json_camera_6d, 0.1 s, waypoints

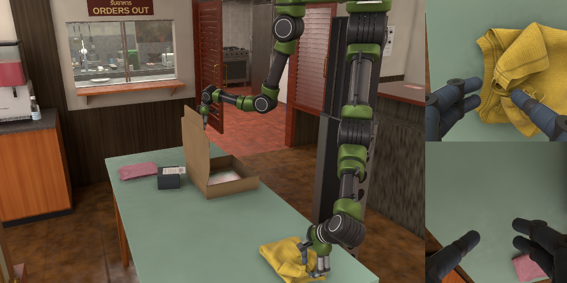R -71 -81 2037, -20 95 24, 16 28 -95, 37, tips 0 -27 146, 12 27 147, -12 27 147. L 310 398 1083, -11 87 49, -37 -49 79, 33, tips 0 26 145, 12 -25 146, -12 -25 146. Base. Camera 805, -2 -94 -34
{"right": {"position": [-0.071, -0.081, 2.037], "rotation": [0.967, 0.148, 0.209, 0.162, 0.277, -0.947], "gripper": 0.037, "thumb": [0.000, -0.027, 0.146], "index": [0.012, 0.027, 0.147], "middle": [-0.012, 0.027, 0.147]}, "left": {"position": [0.310, 0.398, 1.083], "rotation": [-0.921, 0.098, -0.377, -0.375, -0.489, 0.787], "gripper": 0.033, "thumb": [0.000, 0.026, 0.145], "index": [0.012, -0.025, 0.146], "middle": [-0.012, -0.025, 0.146]}, "base": [0.000, 0.000, 0.000]}

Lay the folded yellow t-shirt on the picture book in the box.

{"right": {"position": [-0.071, -0.081, 2.038], "rotation": [0.967, 0.148, 0.208, 0.162, 0.276, -0.947], "gripper": 0.037, "thumb": [0.000, -0.027, 0.146], "index": [0.012, 0.028, 0.146], "middle": [-0.012, 0.027, 0.147]}, "left": {"position": [0.309, 0.371, 1.073], "rotation": [-0.918, 0.080, -0.388, -0.384, -0.421, 0.822], "gripper": 0.033, "thumb": [0.000, 0.026, 0.145], "index": [0.012, -0.025, 0.147], "middle": [-0.012, -0.025, 0.147]}, "base": [0.001, 0.001, 0.000]}
